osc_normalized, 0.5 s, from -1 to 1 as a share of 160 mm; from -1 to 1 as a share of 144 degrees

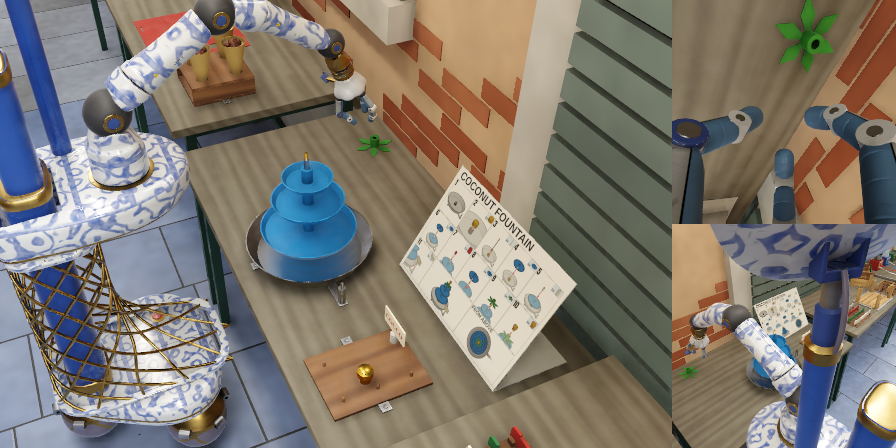R 729 14 906, 36 -4 -93, 93 -10 36, 40, tips 0 -28 147, 24 14 147, -24 14 146. Base. Camera -58 -1560 2046, 31 69 -66, 91 -41 0

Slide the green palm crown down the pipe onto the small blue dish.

[0.364, 0.328, -0.378, -0.002, -0.005, 0.013, 0.44, 0.000, 0.000, 0.000, 0.000, 0.000, 0.000, 0.000, 0.000, 0.000, 0.000, 0.000, 0.000]
